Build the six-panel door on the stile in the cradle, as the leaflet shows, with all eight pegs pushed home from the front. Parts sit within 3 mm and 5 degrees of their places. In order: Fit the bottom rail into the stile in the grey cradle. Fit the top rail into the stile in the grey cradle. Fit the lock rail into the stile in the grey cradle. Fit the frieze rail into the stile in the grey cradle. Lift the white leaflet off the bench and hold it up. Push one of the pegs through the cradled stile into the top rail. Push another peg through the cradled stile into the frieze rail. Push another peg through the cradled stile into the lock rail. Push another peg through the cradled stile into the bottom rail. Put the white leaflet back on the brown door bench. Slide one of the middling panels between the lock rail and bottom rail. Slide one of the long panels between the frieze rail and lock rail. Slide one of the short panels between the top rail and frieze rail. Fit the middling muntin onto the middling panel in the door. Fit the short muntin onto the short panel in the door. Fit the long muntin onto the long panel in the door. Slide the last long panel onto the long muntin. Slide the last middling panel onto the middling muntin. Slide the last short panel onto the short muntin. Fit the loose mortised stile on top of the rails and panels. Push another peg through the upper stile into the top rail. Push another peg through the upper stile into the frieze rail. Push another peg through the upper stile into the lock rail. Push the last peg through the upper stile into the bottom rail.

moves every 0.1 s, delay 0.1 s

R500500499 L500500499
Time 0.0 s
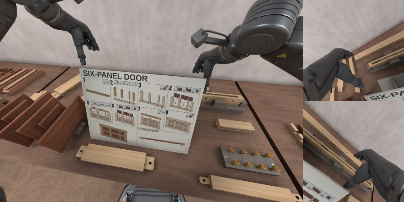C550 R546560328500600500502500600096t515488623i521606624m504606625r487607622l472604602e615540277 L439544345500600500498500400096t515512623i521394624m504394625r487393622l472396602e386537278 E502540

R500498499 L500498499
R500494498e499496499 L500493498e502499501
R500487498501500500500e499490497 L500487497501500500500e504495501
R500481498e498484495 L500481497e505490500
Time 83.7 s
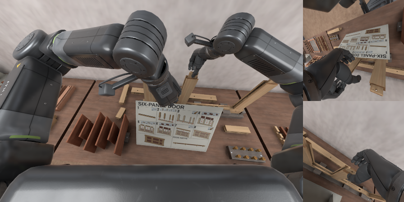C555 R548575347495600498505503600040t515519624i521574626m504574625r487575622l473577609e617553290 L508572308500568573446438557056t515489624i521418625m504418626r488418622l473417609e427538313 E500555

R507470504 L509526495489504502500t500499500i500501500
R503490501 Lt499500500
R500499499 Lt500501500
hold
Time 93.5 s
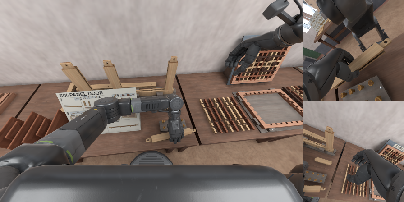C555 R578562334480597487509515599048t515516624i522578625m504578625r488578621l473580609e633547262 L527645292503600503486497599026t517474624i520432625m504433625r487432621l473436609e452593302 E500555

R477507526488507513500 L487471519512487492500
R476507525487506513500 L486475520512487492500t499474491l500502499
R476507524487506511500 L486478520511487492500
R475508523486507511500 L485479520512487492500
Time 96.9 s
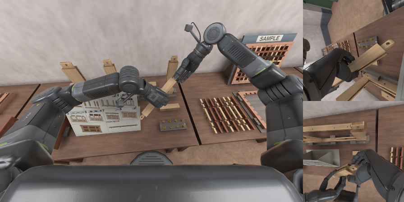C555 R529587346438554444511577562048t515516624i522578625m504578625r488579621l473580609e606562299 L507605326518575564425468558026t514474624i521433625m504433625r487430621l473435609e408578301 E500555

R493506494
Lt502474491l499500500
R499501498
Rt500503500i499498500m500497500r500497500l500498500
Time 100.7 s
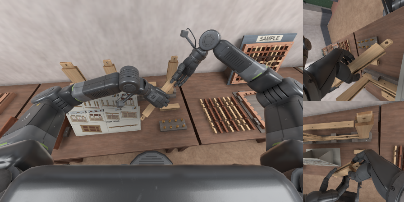C555 R525590343438555444512577562023t515529624i521566626m504567626r488560621l472562609e606564298 L507605326518574564425468558046t515484624i521423625m504422626r487422621l472420609e408578301 E500555

hold
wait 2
L498492492
L495482483
L493474477
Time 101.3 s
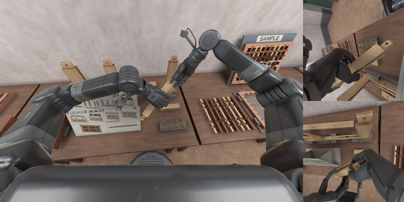C555 R525590343438555444512577562023t515529624i521566626m504567626r488560621l472562609e606564298 L506603324518575564425468558046t515484624i521423625m504422626r487422621l472420609e408577301 E500555

R499498500500500499500 L492473475
R499490505505497497500 L494479480
R498481510510494494500 L496486487
R501476511513492492500 L498494494
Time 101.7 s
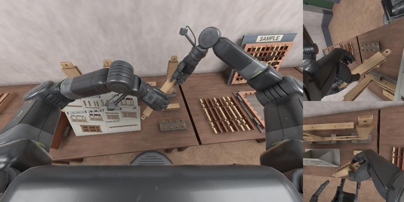C555 R525588344441559445512574566023t515529624i521566626m504567626r488560621l472562609e605562299 L504593315518574564425468558046t515484624i521423625m504422626r487422621l472420609e406572302 E500555

R503475508514492491500
R502475507514492491500
R499477508514491491500
R494479510514491491500e490479508
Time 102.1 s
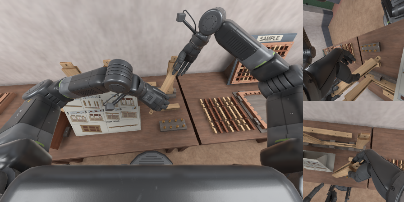C555 R526578349455575452512558580023t515529624i521566626m504567626r488560621l472562609e602555302 L504592315518574564425468558046t515484624i521423625m504422626r487422621l472420609e406571302 E500555

R490481513515491491500
R485483517515492492500
R481485520514491492500
R477488523514491491500
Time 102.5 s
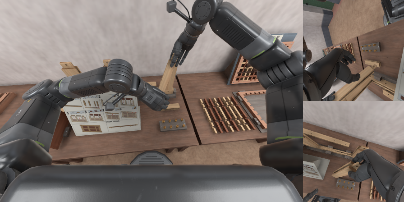C555 R523572354469588463508541591023t515529624i521566626m504567626r488560621l472562609e597547306 L504592315518574564425468558046t515484624i521423625m504422626r487422621l472420609e406571303 E500555

R473490525515491491500
R469494527515492492500
R465497529515492492500
R463505530515492491500
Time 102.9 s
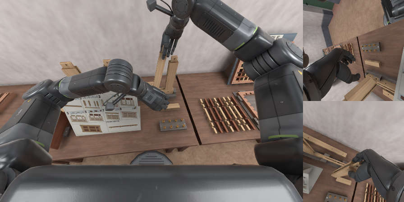C555 R512568367486597481498519598023t515529624i521566626m504567626r488560621l472562609e585542311 L504592315518574564425468558046t515484624i521423625m504422626r487422621l472420609e406571303 E500555

R464513529515492492500
R475526520511494494500e480507505
R488534509507496497500t502525491i499483494m500489496
R497526502
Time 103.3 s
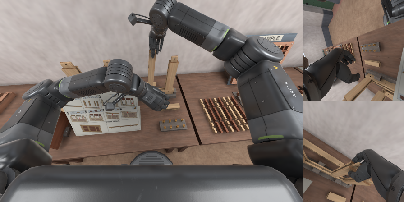C555 R500575378497600497490502599023t515529624i521566626m504567626r488560621l472562609e572542315 L504592315518574564425468558046t515484624i521423625m504422626r487422621l472420609e407571302 E500555

R500512499501500500500
R501501499
hold
hold
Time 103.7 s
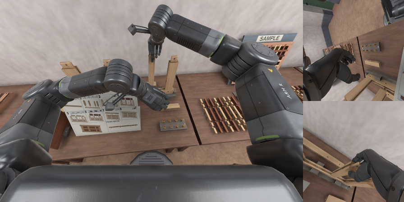C555 R499580378498600499489501599022t515529624i521566626m504566626r488560621l472562609e571545315 L504592315518574564425468558046t515484624i521423625m504422626r487422621l472420609e407571302 E500555

hold
hold
hold
R504502501
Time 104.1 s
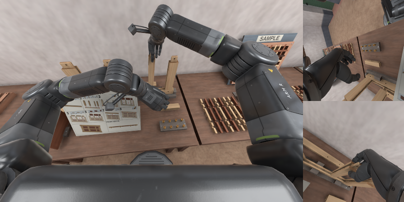C555 R499580378498600499489501599022t515529624i521566626m504566626r488560621l472562609e571545315 L504592315518574564425468558046t515484624i521423625m504422626r487422621l472420609e406571302 E500555

R507503503
R506505503
R503505501
R501506499
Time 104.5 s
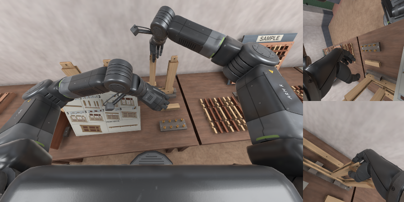C555 R501581380498600499489501599022t515529624i521566626m504566626r488560621l472562609e572546315 L504592315518574564425468558046t515484624i521423625m504422626r487422621l472420609e406571302 E500555

R500506498
hold
R500501499
R500500499
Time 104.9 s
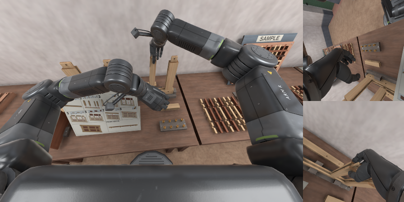C555 R501583379498600499489501599022t515529624i521566626m504566626r488560621l472562609e573547315 L504592315518574564425468558046t515484624i521423625m504422626r487422621l472420609e406571302 E500555

hold
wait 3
R499505498501500499500
R498510497
R497514496501500499500
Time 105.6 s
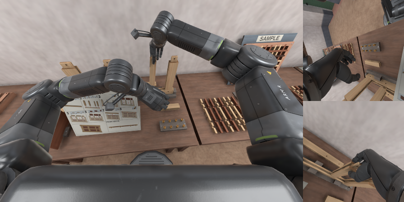C555 R501584379499600500489500599022t515529624i521566626m504566626r488560621l472562609e573547315 L504592315518574564425468558046t515484624i521423625m504422626r487422621l472420609e406571302 E500555

R496514497501500498500
R497512497
R497509497501500499500
R499505498
